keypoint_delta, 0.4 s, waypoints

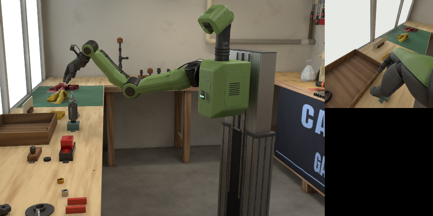R -491 280 1844, -40 89 -23, -47 2 88, 28, tips 15 17 125, 15 76 125, 6 44 74, -10 40 66. Base. Camera 565, 0 22 98, 100 -1 0

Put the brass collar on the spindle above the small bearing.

R471502394523500488512499462t500505500i500497500m501500500r500500500 B500500500
